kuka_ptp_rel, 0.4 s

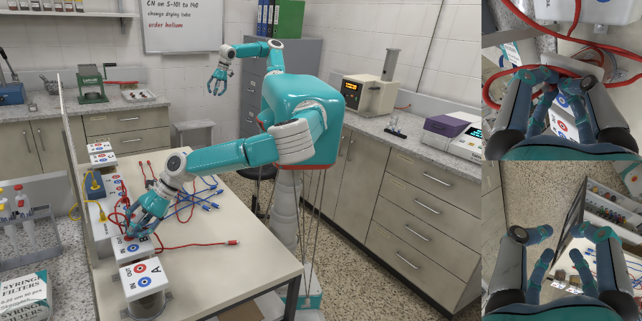R joints 74 120 -63 131 106 -73 -57, 330 -443 245, 29 0 -96, 1 100 0, 34, tips 0 -24 124, 24 0 123, 0 24 123, -24 0 123. L joints 74 86 -90 96 -124 45 -65, 563 535 113, 60 26 -75, -22 -85 -47, 3, tips 0 2 119, 14 0 120, 0 -15 121, -6 0 121. Torso joints 504. Base. Camera 366 1202 649, -10 -89 -44, -99 10 4

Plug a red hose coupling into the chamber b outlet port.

R: PTP_REL {A1 -0.01, A2 0.28, A3 -0.09, A4 0.10, A5 0.09, A6 0.17, A7 -0.19}
R: GRIP(33.9)
L: PTP_REL {A1 0.42, A2 0.65, A3 0.29, A4 0.80, A5 0.28, A6 0.66, A7 -0.07}
L: GRIP(0.0)
L: SET_thumb({thumb_x 0.0, thumb_y 29.8, thumb_z 25.8})
L: SET_index({index_x 27.8, index_y 0.0, index_z 33.0})
L: SET_middle({middle_x 0.0, middle_y -28.0, middle_z 34.1})
L: SET_ring({ring_x -31.8, ring_y 0.0, ring_z 41.8})
